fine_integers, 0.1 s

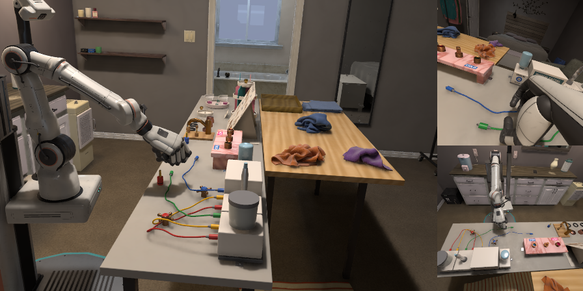R 509 20 83, 13 32 -94, 97 -25 5, 15, tips 24 41 154, 24 92 156, 9 62 105, -14 57 94, -30 55 84. Base. Camera 547 -1403 672, 9 94 -34, 100 -8 4
50919,1953,8266,-23124,-18043,-4468,1499,2427,4092,15428,2434,9229,15626,868,6212,10540,-1374,5718,9369,-3026,5523,8449,0,0,0

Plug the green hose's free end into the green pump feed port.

49629,3697,7295,-21376,-19409,-4094,1457,2437,4087,15420,2393,9226,15612,859,6216,10555,-1382,5756,9336,-2959,5536,8412,10,-2,1
